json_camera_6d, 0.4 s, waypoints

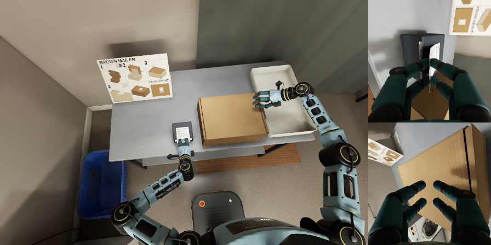R 397 -116 939, -66 13 74, 72 39 57, 12, tips 18 -14 131, 19 14 131, -19 14 131, -19 -14 131. L -4 108 982, -6 -55 84, -8 -83 -55, 0, tips 19 6 130, 19 -5 130, -19 -4 130, -19 7 130. Base. Camera 1060, -3 -37 -93
{"right": {"position": [0.397, -0.116, 0.939], "rotation": [0.215, -0.912, 0.351, 0.721, 0.390, 0.573], "gripper": 0.012, "thumb": [0.018, -0.014, 0.131], "index": [0.019, 0.014, 0.131], "middle": [-0.019, 0.014, 0.131], "ring": [-0.019, -0.014, 0.131]}, "left": {"position": [-0.004, 0.108, 0.982], "rotation": [-0.995, 0.102, -0.008, -0.081, -0.831, -0.550], "gripper": 0.000, "thumb": [0.019, 0.006, 0.130], "index": [0.019, -0.005, 0.130], "middle": [-0.019, -0.004, 0.130], "ring": [-0.019, 0.007, 0.130]}, "base": [0.000, 0.000, 0.000]}

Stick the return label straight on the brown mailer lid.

{"right": {"position": [0.397, -0.116, 0.940], "rotation": [0.215, -0.912, 0.350, 0.721, 0.390, 0.573], "gripper": 0.012, "thumb": [0.018, -0.014, 0.131], "index": [0.019, 0.015, 0.131], "middle": [-0.019, 0.014, 0.131], "ring": [-0.019, -0.014, 0.131]}, "left": {"position": [0.001, 0.065, 0.893], "rotation": [-0.995, 0.102, -0.008, -0.081, -0.831, -0.551], "gripper": 0.000, "thumb": [0.019, -0.003, 0.126], "index": [0.019, 0.006, 0.124], "middle": [-0.019, 0.008, 0.123], "ring": [-0.019, -0.007, 0.123]}, "base": [0.000, 0.000, 0.000]}
